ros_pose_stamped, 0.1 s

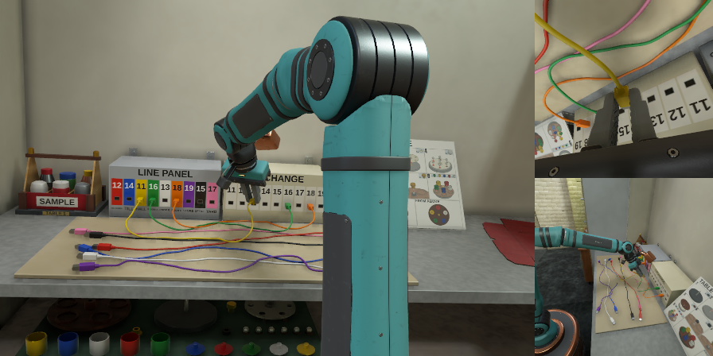R 793 -28 98, 46 -34 -82, 59 81 0, 14. Camera -344 260 381, 94 -27 -19, -26 -96 6
pose: {position: {x: 0.7928, y: -0.0284, z: 0.0976}, orientation: {x: 0.296, y: 0.906, z: -0.096, w: 0.286}}
gripper: {position: 0.0139}

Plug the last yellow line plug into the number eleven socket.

pose: {position: {x: 0.8324, y: 0.0038, z: 0.0891}, orientation: {x: 0.196, y: 0.933, z: -0.061, w: 0.296}}
gripper: {position: 0.0000}
